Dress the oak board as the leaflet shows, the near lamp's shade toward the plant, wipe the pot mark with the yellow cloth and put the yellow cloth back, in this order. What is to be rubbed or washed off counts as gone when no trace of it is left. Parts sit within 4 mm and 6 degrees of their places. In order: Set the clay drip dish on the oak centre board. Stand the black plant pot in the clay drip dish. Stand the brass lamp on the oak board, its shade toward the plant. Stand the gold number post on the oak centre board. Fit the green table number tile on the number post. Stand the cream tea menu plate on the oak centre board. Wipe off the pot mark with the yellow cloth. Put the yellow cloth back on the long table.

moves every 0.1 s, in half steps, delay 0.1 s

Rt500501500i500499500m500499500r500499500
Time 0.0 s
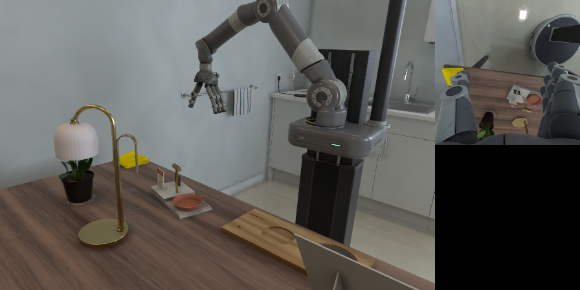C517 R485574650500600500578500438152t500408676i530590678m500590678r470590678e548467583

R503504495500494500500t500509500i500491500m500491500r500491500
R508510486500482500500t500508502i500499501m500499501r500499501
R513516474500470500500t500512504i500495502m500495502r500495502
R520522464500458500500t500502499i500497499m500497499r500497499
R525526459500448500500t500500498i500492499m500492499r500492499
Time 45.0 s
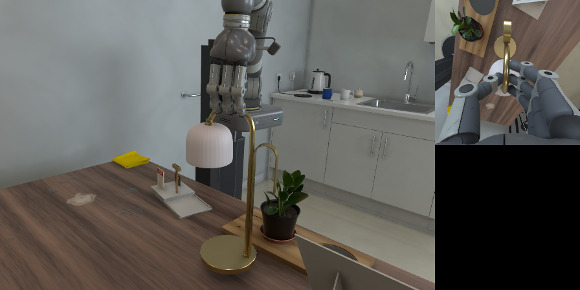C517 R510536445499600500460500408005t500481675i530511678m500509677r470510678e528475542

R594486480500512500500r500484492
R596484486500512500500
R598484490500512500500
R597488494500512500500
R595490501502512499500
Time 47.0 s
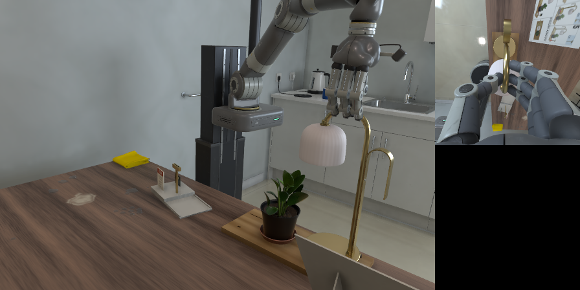C517 R581537454499600501432500427005t500481675i530511678m500509677r470510678e560475549

R499492503
hold
hold
hold
hold
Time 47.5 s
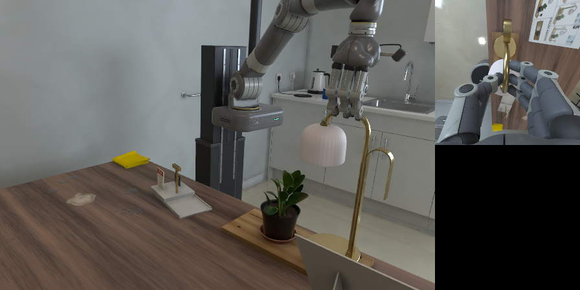C517 R581537454499600502432500427005t500481675i530511678m500509677r470510678e560475549

R499492504
R497492505
hold
hold
hold
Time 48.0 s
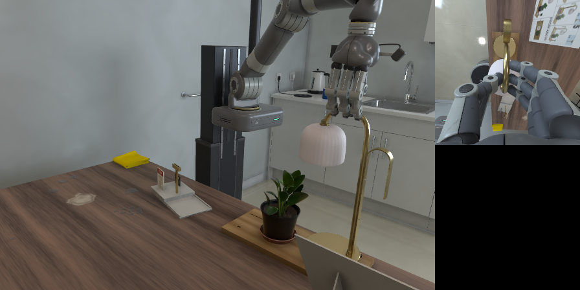C517 R581537454499600501432500427005t500481675i530511678m500509677r470510678e560475549

R501496502i500486494m500490496r500483492
R499498503
R498498501
R498498501500498500500
R499500503
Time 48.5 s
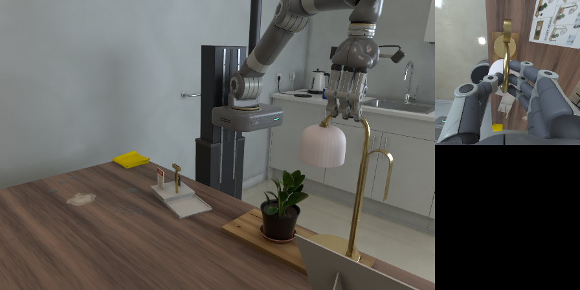C517 R581538454499600501432500426005t500481675i530511678m500509678r470510678e560475549

R499500503
R498498501
R496498501
R496500501502498499500
R499500503
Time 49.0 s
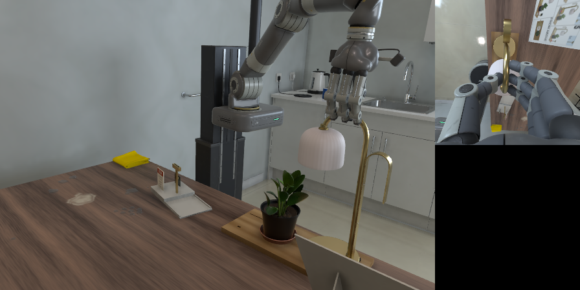C517 R581540454499600501433500426005t500481675i530511678m500509678r470510678e560475549

R501498502
R501498502
R499498503
R499498504500500500500
R502496506497500503500
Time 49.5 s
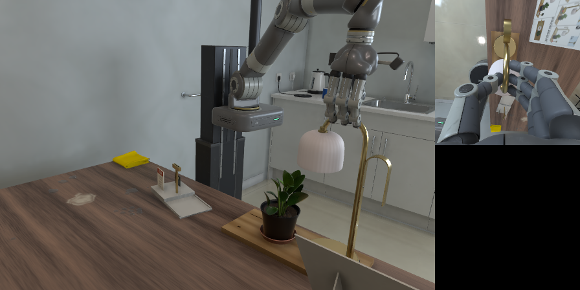C517 R580542453499600501433500425005t500481675i530511678m500509678r470510678e560475549

R507496510494500506500
R507496510494500506500
R507496508494500506500
R504498507
R505498509t500523490
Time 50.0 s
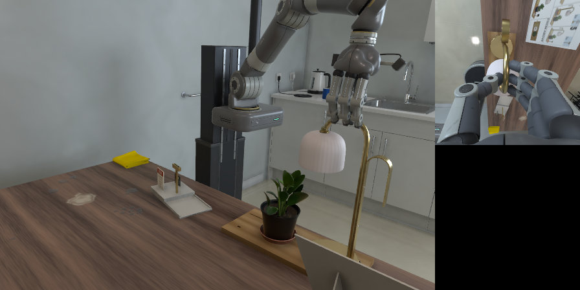C517 R582543455494600495434493426005t500482675i530511678m500509678r470510678e562472554

R504498507
R504506507500500500500t500517493i500489496m500492497r500487494
Rt500506498i500496499m500497499r500496498
Rt500499500i500501500m500501500r500501500
Rt500498500i500502500m500503500r500503500
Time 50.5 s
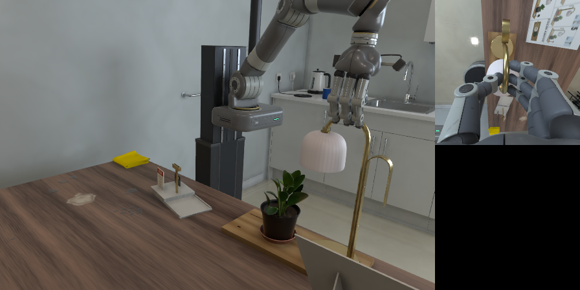C517 R584543457494600495434492426005t500480675i530511678m500509678r470510678e563470556

Rt500497499i500504500m500504500r500504500
R500500500t500497499i500505500m500505500r500505500
Rt500488500i500514500m500516500r500515500
Rt500488501
Rt500492501i500510500
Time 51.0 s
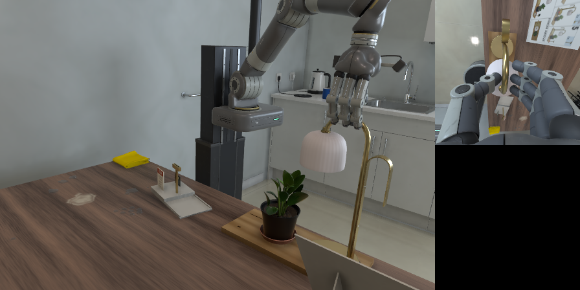C517 R583543457494600495434492426023t500473675i530520678m500519678r470520677e563471556

Rt500499501r500505501
Rt500502500
Rm500501500
Rt500502500
hold
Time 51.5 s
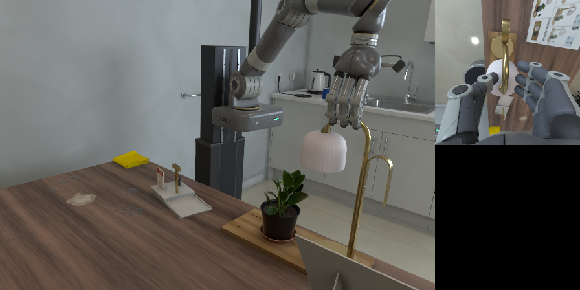C517 R583543457494600495434492426034t500469676i530527678m500527678r470528678e563471555

hold
hold
hold
R501500497
hold
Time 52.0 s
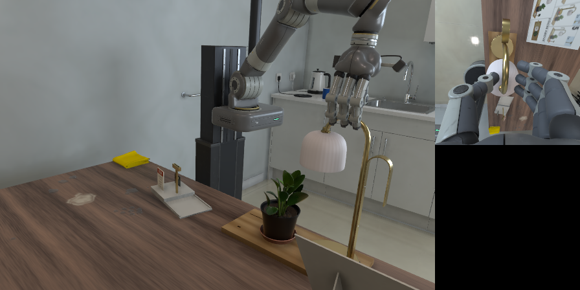C517 R583543457494600495434492426034t500471676i530527678m500527678r470528678e563471555

hold
hold
R498476501501500497500
R499452503505498496500r500499499
R495440516504488499500t500503499i500499500m500499500r500497499
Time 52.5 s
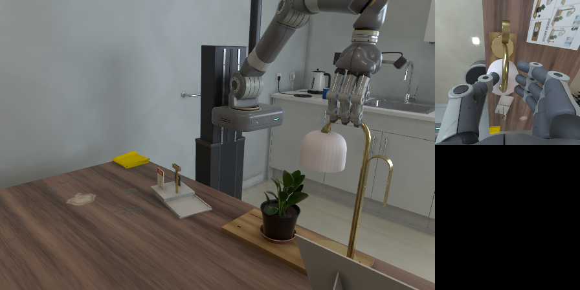C517 R584540456495600496434494425034t500471676i530527678m500527678r470528678e563471555

R494442533501474502500t500499500i500501500m500501500r500499500
R493450555499460503500t500503499i500499500m500499500r500498500
R490466573497448505500t500507498i500497499m500497499r500497499
R487484578496442506500t500509498i500495499m500495499r500496499
R487496578496440506500t500498501i500500501m500500501r500502500
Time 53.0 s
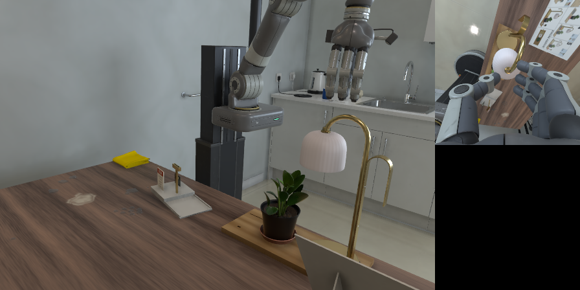C517 R581528470494600493464492407028t500475674i530526677m500526677r470524677e557461566

R485510576497440505500m500502501r500503501
R484522574497440503500i500502501
R485532570498440501500
R484540566498440501500
R482550561500440500500
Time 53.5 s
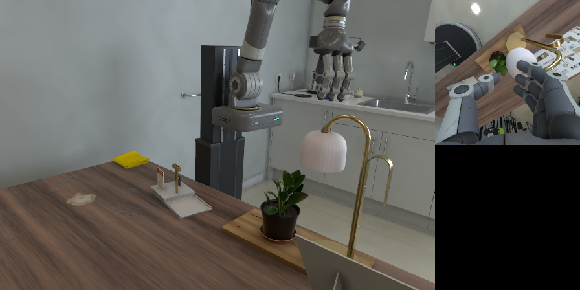C517 R577533490498599486521487403032t500472676i530526678m500527678r470526678e544449589

R480554557500440500500
R479560551502440499500
R477564547502440499500
R477570541503440501500
R476574537504440501500
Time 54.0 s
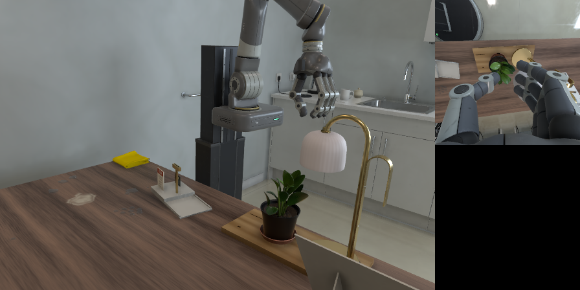C517 R572550505506599487571487431032t500472676i530526678m500527678r470526678e536446600

R475576533504440501500
R476578529504440501500
R475582527503440503500
R476582523503438503500
R477578520503442503500
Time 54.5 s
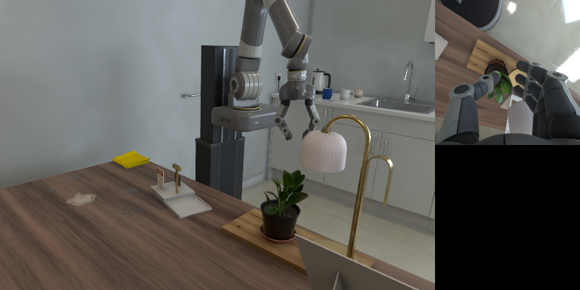C517 R565572513509599496598490482032t500472676i530526678m500527678r470526678e537446596

R476572518503448503500
R482556514501460504500
R490536509501474502500
R496516506501486502500
hold
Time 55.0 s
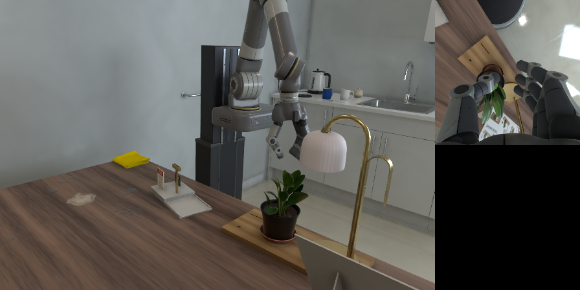C517 R560587517507600501598492519032t500472676i530526678m500527678r470526678e540449586

hold
hold
R500500500
hold
hold
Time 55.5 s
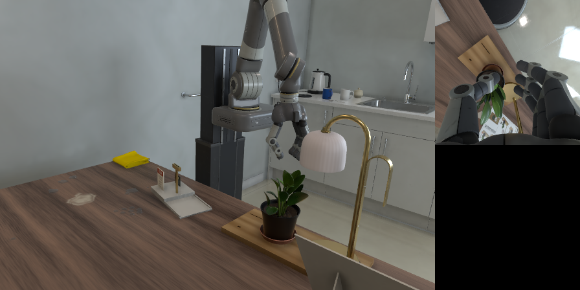C517 R560587517507600501598493520032t500472676i530526678m500527678r470526678e541449586

B498500497
B494500489
B488500477
R496498501 B481501464
B475501453
